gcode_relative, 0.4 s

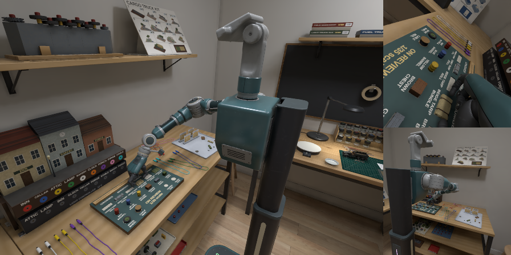R 510 130 23, 0 0 -100, 2 100 0, 31, tips 17 15 107, 17 78 108, 6 44 65, -10 42 58, -22 41 53. Base. Camera -118 651 680, 48 -78 -40, -85 -53 2

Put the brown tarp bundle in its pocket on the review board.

G91 G1 X-0.6 Y-69.9 Z11.1 A-1.3 B-1.0 C-5.6 S23.8
M100 (thumb) -0.1 2.0 -1.2
M100 (index) -0.5 -1.9 -1.1
M100 (middle) 0.0 -0.5 0.0
M100 (ring) 0.2 0.1 0.2
M100 (little) -0.3 0.2 -0.2
